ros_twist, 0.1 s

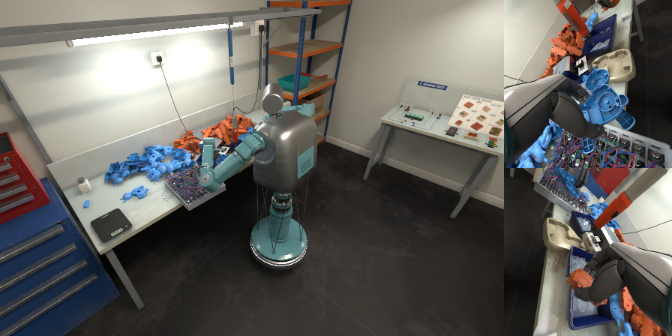R 423 -230 167, 5 -1 -100, 58 81 2, 31, tips 14 21 125, 20 66 125, 4 67 126. L 416 231 170, -3 6 -100, -67 74 6, 57, tips 15 -11 124, 21 -82 125, 4 -82 125. Base. Camera -698 1076 1110, 55 -60 -59, -74 -67 -1

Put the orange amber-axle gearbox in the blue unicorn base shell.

right_twist: {linear: {x: 0.000, y: 0.000, z: 0.000}, angular: {x: 0.00, y: 0.00, z: 0.00}}
right_gripper: {position: 0.016}
right_thumb: {thumb_x: 0.000, thumb_y: 0.000, thumb_z: 0.000}
right_index: {index_x: 0.000, index_y: 0.000, index_z: 0.000}
right_middle: {middle_x: 0.000, middle_y: 0.000, middle_z: 0.000}
left_twist: {linear: {x: 0.011, y: -0.118, z: -0.040}, angular: {x: 0.00, y: 0.00, z: 0.52}}
left_gripper: {position: 0.042}
left_thumb: {thumb_x: 0.000, thumb_y: 0.000, thumb_z: 0.000}
left_index: {index_x: 0.000, index_y: 0.000, index_z: 0.000}
left_middle: {middle_x: 0.000, middle_y: 0.000, middle_z: 0.000}
cmd_vel: {linear: {x: 0.000, y: 0.000}, angular: {z: 0.00}}
